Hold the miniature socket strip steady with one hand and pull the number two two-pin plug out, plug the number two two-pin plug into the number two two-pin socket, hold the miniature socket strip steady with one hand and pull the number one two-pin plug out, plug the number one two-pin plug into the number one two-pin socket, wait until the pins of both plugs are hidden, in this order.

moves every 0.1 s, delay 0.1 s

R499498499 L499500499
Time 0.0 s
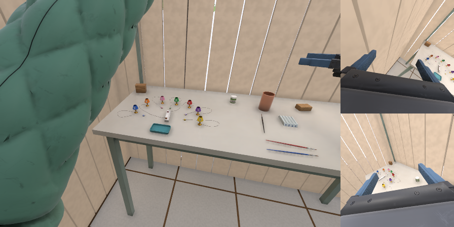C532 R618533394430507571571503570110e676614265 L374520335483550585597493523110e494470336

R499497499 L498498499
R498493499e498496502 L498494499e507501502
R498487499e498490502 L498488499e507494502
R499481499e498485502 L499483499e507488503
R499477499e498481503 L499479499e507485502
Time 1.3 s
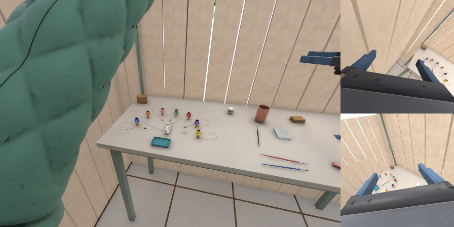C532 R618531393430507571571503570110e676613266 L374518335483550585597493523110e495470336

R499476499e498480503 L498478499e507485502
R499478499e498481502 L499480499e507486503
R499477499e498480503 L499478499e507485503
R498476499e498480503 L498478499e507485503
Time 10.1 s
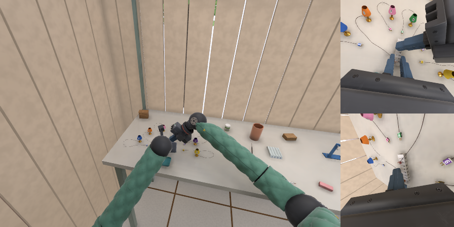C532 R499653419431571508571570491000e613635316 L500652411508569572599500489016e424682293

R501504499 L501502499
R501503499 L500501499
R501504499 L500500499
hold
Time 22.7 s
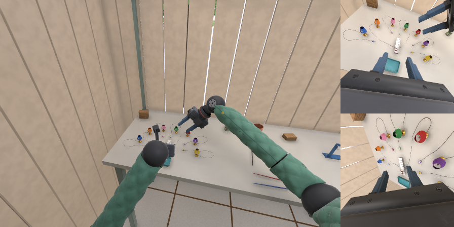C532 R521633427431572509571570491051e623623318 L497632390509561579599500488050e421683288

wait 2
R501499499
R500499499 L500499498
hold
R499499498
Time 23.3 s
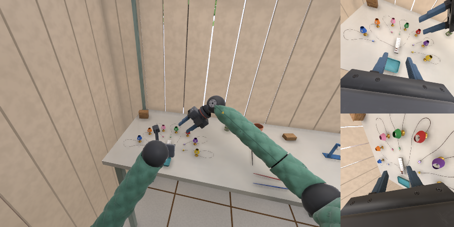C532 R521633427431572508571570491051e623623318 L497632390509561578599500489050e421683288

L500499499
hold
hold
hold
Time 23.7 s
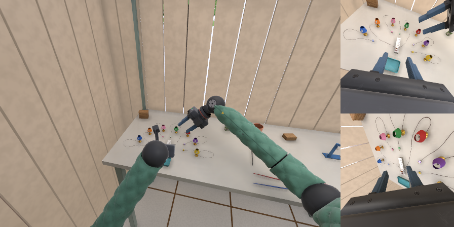C532 R520633427431572508571570491051e623624318 L497632390509561578599500489050e421683288

hold
hold
hold
hold
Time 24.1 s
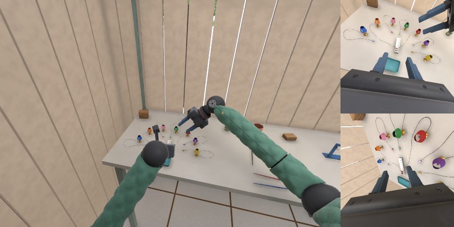C532 R520633427431572508571570491051e623624318 L497632390509561578599500489050e421683288

hold
hold
hold
hold
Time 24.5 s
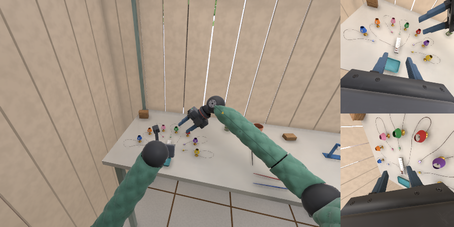C532 R520633427431572508571570491051e623624318 L497632390509561578599500489050e421683288

hold
hold
hold
hold
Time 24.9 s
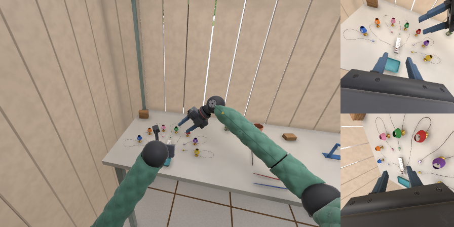C532 R520633427431572508571570491051e623624318 L497632390509561578599500489050e421683288

done
